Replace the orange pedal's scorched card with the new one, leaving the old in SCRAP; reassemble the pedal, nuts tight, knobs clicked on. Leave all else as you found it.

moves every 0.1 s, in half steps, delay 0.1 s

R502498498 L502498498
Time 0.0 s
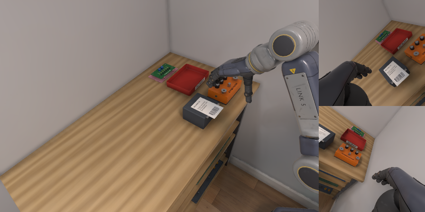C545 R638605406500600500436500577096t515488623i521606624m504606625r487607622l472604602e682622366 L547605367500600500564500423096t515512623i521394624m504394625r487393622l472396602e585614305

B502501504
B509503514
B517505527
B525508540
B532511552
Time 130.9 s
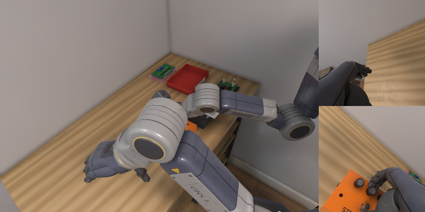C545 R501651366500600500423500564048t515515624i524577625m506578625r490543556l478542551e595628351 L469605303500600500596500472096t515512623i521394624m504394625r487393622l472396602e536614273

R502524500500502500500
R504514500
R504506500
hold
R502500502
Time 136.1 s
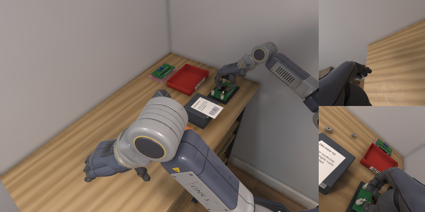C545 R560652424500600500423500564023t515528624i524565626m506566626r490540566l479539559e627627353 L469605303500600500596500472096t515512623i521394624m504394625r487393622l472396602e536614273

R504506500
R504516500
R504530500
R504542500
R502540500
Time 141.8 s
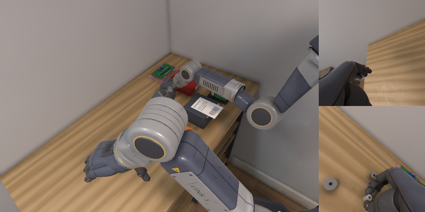C545 R496666425500600500424500565014t516532625i524560626m506562626r490543556l478542551e574621356 L469605303500600500596500472096t515512623i521394624m504394625r487393622l472396602e536614273

R510442499r500498506l501498506e485490496
R522430501r500499504l500499503e492494497
R547434505r500500504l500500503
R571448508t499500500i499500500r500500502l500500502
R588468512r500500502
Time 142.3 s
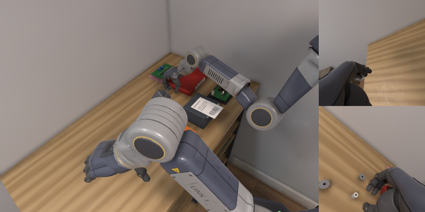C545 R503650426500600501424500565023t516528625i524566625m506566626r490541563l478540557e573621355 L469605303500600500596500472096t515512623i521394624m504394625r487393622l472396602e536614273

R594486513498498500500r500500502
R596496513r500500502l501500501
R596498511r500499501
R596500511500500498500l501499501
R596502511
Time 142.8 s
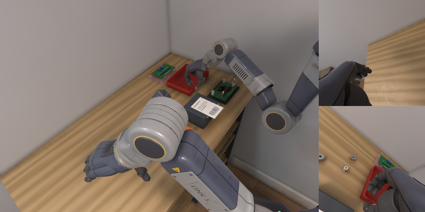C545 R529647430500600500423500564023t515528625i523566625m506566626r490540566l479540559e587627355 L469605303500600500596500472096t515512623i521394624m504394625r487393622l472396602e536614273

R594508511
R586514510
R561522507
R537528504
R516520500
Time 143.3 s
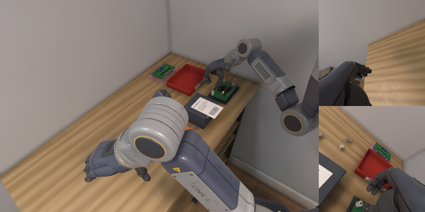C545 R550651432500600500423500564023t515528625i523566625m506566626r490540566l479539560e603629355 L470605303500600500596500472096t515512623i521394624m504394625r487393622l472396602e536614273

hold
hold
hold
R502508498
R500518498500498502500
R500528500
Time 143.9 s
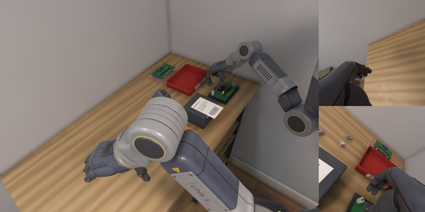C545 R551654432501600500423500564023t515528625i523566625m506566626r490540566l479539560e606629354 L469605303500600500596500472096t515512623i521394624m504394625r487393622l472396602e536614273

R500534500
R502534498
R502528498
R502520498
R502514498
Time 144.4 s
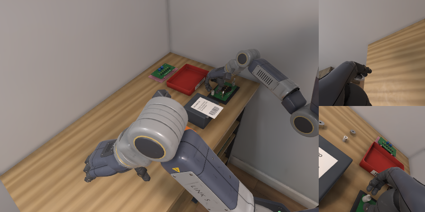C545 R551662432500600500423500563023t515528625i523566625m506566626r490540566l479539560e611629354 L469605303500600500596500472096t515512623i521394624m504394625r487393622l472396602e536614273

hold
R502500500
hold
hold
Rt500505500i500496500m500495500
R502498498500502500500t500506500i500495500m500494500
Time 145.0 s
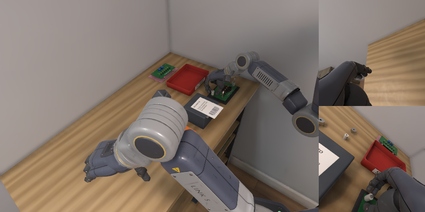C545 R551664433500600500423500563023t515528625i523566625m506566626r490540566l479539560e612629354 L469605303500600500596500472096t515512623i521394624m504394625r487393622l472396602e536614273

Rt500506500i500495500m500494500
Rt500505500i500495500m500494500
Rt500505500i500495500m500494500
Rt500505500i500494500m500496500
Rt500502500i500497500m500498499
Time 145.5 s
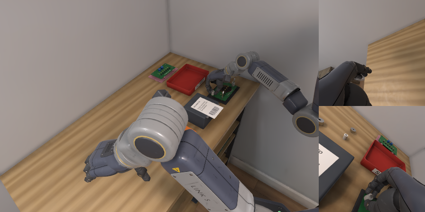C545 R551664432500600500423500564008t515535625i523559626m506558626r490540566l479539560e612629354 L469605303500600500596500472096t515512623i521394624m504394625r487393622l472396602e536614273

R502500498500498500500t501506498i500498499m500496498
Rt501511496i499497498m500494497r500500497l500500498
R502498500500500500500t501510496
R502486498t500508497r500500497l501500497
R502472498i499496498r500500497
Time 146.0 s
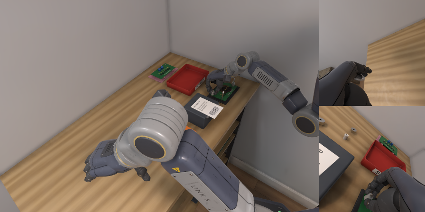C545 R551664433500600500423500564005t516537624i524558625m507557626r490540564l479539558e612629354 L470605303500600500596500472096t515512623i521394624m504394625r487393622l472396602e536614273

R500456498r500500497l501501497
R498446498
R477440493r500500497l500500498
R454442485r500501497l500500498e432496504
R427460480
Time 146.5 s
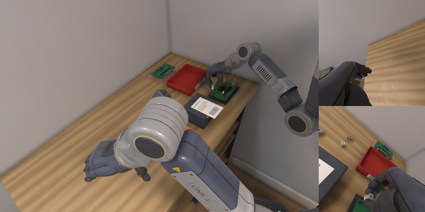C545 R549653432500600500423500564005t516537624i523557625m507556626r490540560l479540554e605629354 L470605303500600500596500472096t515512623i521394624m504394625r487393622l472396602e536614273

R409480476
R402492475i500497500r499501499l500501499
R402496473
R400498473
R401498475502502500500r500502499l500501499
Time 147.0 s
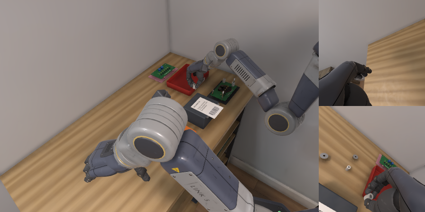C545 R524647426500600500423500564005t516537624i524558626m507556626r490541557l479540552e588627354 L469605303500600500596500472096t515512623i521394624m504394625r487393622l472396602e536614273

R402502475
R404508475t500510497i499496498m499494497
R411528476t500511497i499495498
R425548480t500511496e465480494
R452568485500502502500
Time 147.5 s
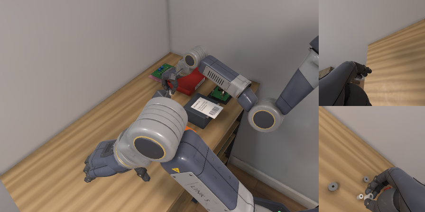C545 R497650420501600500423501564005t516537624i524557625m506556625r490543556l478541551e573621354 L469605303500600500596500472096t515512623i521394624m504394625r487393622l472396602e536614273

R475576491m500494497
R494562499
R502542500
R504526500t499509498m500495498r500500499
R504516500t499507498i499497499m500496498
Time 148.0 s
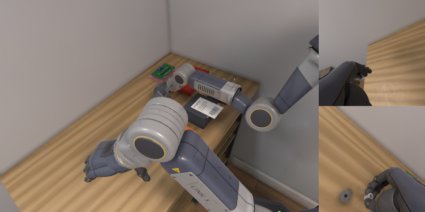C545 R490667418500600500424500565004t516537624i524557625m506556625r490543556l478541551e572620354 L469605303500600500596500472096t515512623i521394624m504394625r487393622l472396602e536614273

R502508500
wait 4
R504500500
hold
hold
hold
Rt499504499i500498500m500498500
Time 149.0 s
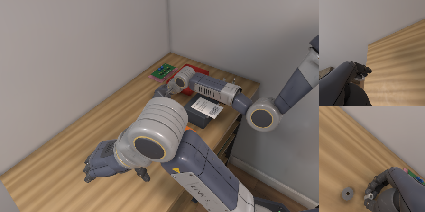C545 R490669418500600500424500565005t515537624i524557625m506556625r490543556l478541551e572620354 L469605303500600500596500472096t515512623i521394624m504394625r487393622l472396602e536614273

Rt500499500i500499500m500499500
Rt500498500i500501500m500501500
R502498500t500497500i500503500m500503500
R502490500t500497500i500505500m500505500
R502480500t500494500i500508500m500508500r500499502l500499501
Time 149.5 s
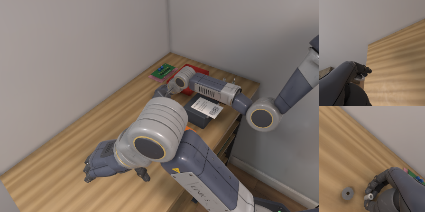C545 R490669418500600500424500565011t515534625i524559626m506559626r490543556l478541551e572620354 L469605303500600500596500472096t515512623i521394624m504394625r487393622l472396602e536614273

R502468500i500505500r500497503l501497503
R504458502i500503500r500498506l501498505
R523452509r500499504
R549452521l500500502
R572466532r500500502l500500502
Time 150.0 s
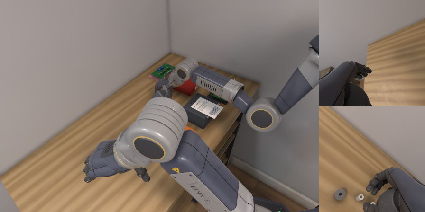C545 R493659420500600501424500565022t515528625i524565625m506566626r490540561l479539556e572620354 L469605303500600500596500472096t515512623i521394624m504394625r487393622l472396602e536614273

R585480539
R591492542r500500502
R591496542r500500502l501500502
R591496542500498500500r500500502
R591496542r500500502e521508508
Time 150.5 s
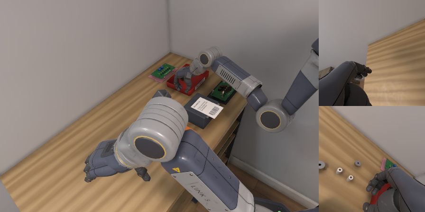C545 R517655430500600500424500565023t515528625i524565625m506566626r490540564l479539558e582625356 L470605303500600500596500472096t515512623i521394624m504394625r487393622l472396602e536614273

R589498542l500500501
R589498542
R591496542
R591496542498498500500
R591498540
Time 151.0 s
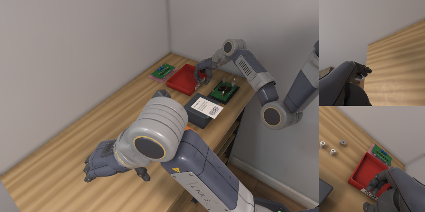C545 R541654442500600500423500564023t515528625i524565625m506566626r490540566l479539560e588627358 L469605303500600500596500472096t515512623i521394624m504394625r487393622l472396602e536614273

R589496540
R587496540
R585496539
R568496530
R549498521
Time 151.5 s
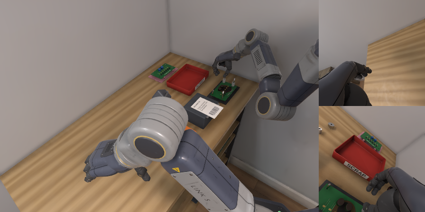C545 R565654453499600499423500564023t515528625i524565625m506566626r490540566l479539560e586626366 L469605303500600500596500472096t515512623i521394624m504394625r487393622l472396602e536614273

R525498509
R508498501
hold
hold
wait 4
R502506496502500500500
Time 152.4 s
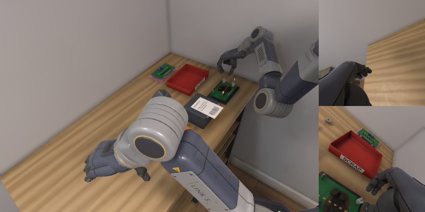C545 R569653455500600499423500563023t515528625i524565625m506566626r490540566l479539560e585625369 L470605303500600500596500472096t515512623i521394624m504394625r487393622l472396602e536614273

R501514494
R501526494
R502534496
R502534498
R502528500
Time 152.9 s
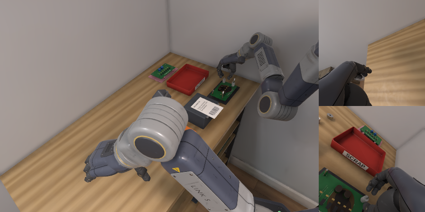C545 R569660455500600500423500563023t515528625i524565625m506566626r490540566l479539560e588626367 L470605303500600500596500472096t515512623i521394624m504394625r487393622l472396602e536614273

R502520498
R502514498
hold
hold
hold
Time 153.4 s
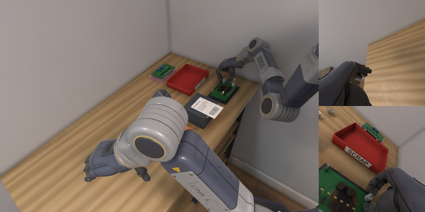C545 R569664455500600500423500563023t515528625i524565625m506566626r490540566l479539560e589627366 L469605303500600500596500472096t515512623i521394624m504394625r487393622l472396602e536614273

R502498498500502500500t500506500i500495500m500494500
hold
Rt500505500i500494500m500494500
Rt500505500i500494500m500494500
Rt500505500i500494500m500494500
Rt500505500i499494500m500499499
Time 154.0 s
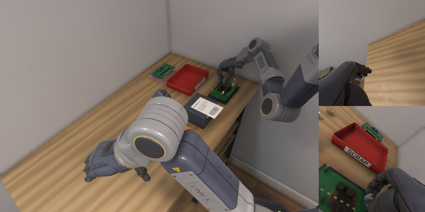C545 R569664455500600500423500564009t515535625i524559626m506559626r490540566l479539560e589627365 L469605303500600500596500472096t515512623i521394624m504394625r487393622l472396602e536614273

Rt500503499i499498499m500497498
Rt500508497i499497498m500495497r500500498l500501498
Rt501509497r500500497l501500497
R502496498i499496498r500500497l501500497
R500486498t500507497m499495498r500500497l501500497e488496503
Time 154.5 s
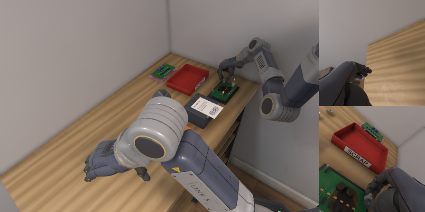C545 R569664455500600500423500564005t515537625i524557626m507557626r490540564l479539558e589627365 L469605303500600500596500472096t515512623i521394624m504394625r487393622l472396602e536614273

R500472498r500500497
R500456498r500500497l500500498
R498448496r500500497l500500498
R475450493
R446462488r500501498l500501498
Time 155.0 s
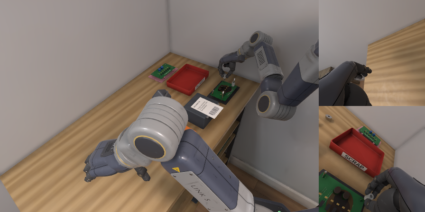C545 R569656455500600500423500564005t516537624i524557625m506557625r490540559l479539554e586626367 L469605303500600500596500472096t515512623i521394624m504394625r487393622l472396602e536614273

R424480485
R411498482
R407506481r499501499l500501499
R407508481
R407510483e471490489
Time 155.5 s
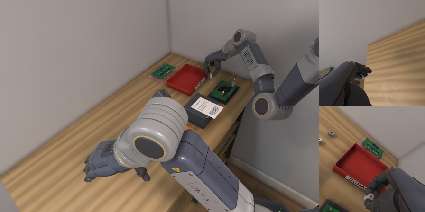C545 R548652451500600500423500564005t516537624i524556625m506557625r490541557l479541552e583625365 L469605303500600500596500472096t515512623i521394624m504394625r487393622l472396602e536614273

R407512483r500502499
R407510483
R407510481
R407510481500502500500
R409510482
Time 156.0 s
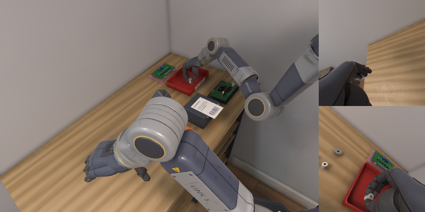C545 R522655447500600500423500564005t516537624i524557625m506557625r490543556l478541551e574621363 L469605303500600500596500472096t515512623i521394624m504394625r487393622l472396602e536614273

R409512482
R411518482t500509497i499496499l500501500
R424526485t500510497i499495499m500495498
R440534487t500511497
R469536492i499494498
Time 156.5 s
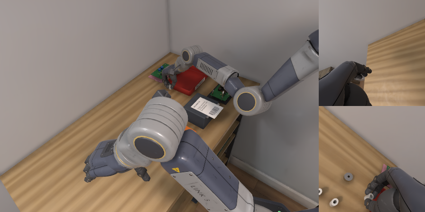C545 R497661442501600500424501565005t516537624i524557625m506557625r490543556l478542551e565615365 L469605303500600500596500472096t515512623i521394624m504394625r487393622l472396602e536614273

R492532497m500494498
R502524500t499508497i499495498m500495498
R504516500t499507498i499496499m500496498
R504508498
Ri499497499
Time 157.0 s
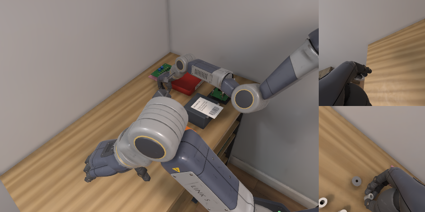C545 R493669441500600500424501565005t515537624i524556625m506557626r490543556l478542551e564614367 L470605303500600500596500472096t515512623i521394624m504394625r487393622l472396602e536614273

hold
hold
R502500500t500504499i500498500m500498500
Rt500499500i500499500m500499500
Rt500498500i500501500m500501500
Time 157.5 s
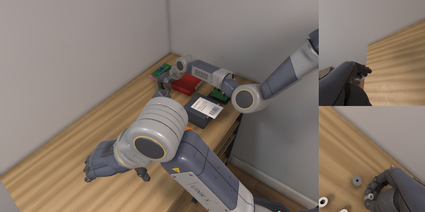C545 R493669441500600500424500565006t515536624i524556626m506557626r490543556l478542551e564615366 L469605303500600500596500472096t515512623i521394624m504394625r487393622l472396602e536614273

Rt500497500i500503500m500503500
R502490500t500497500i500505500m500505500e491494495
R502478500t500493500i500509500m500508500r500499502l500499501
R502466498t500495500r500500504l501497503
R506460497r500499504l500499503
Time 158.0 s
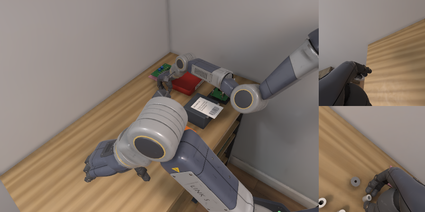C545 R493666442500600500424500565019t515529625i524563626m506564626r490543557l478541552e563614366 L469605303500600500596500472096t515512623i521394624m504394625r487393622l472396602e536614273

R528454499r500499503l501499505
R555454502r500497504l501499504
R577468505r500498504l501499504
R591480506l500500502
R599488507r500500502
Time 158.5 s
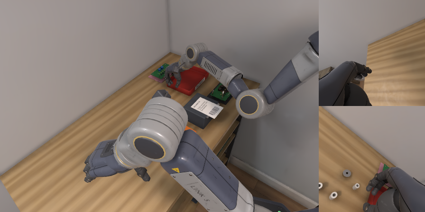C545 R506656442500600500424500565024t515528625i524566626m506566626r490540564l479539558e567617363 L469605303500600500596500472096t515512623i521394624m504394625r487393622l472396602e536614273

R599492505r500500502l500500501
R599494505
R597494505500498500500
R597494507
R599494507e534512496
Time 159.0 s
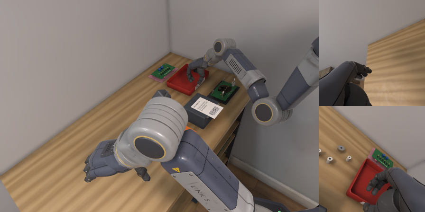C545 R533654444500600500423500564024t515528625i524566626m506566626r490540566l479539560e581625361 L469605303500600500596500472096t515512623i521394624m504394625r487393622l472396602e536614273

R597494505e530510495
R597494505
R597494505
R597494505
R597494505
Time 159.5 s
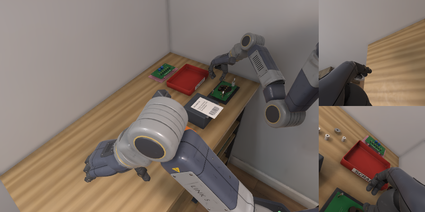C545 R560653446500600500423500564024t515528625i524566626m506566626r490540566l479539560e591628360 L469605303500600500596500472096t515512623i521394624m504394625r487393622l472396602e536614273

R591494506
R573494504
R551496502500498500500
R526498501
R508498499
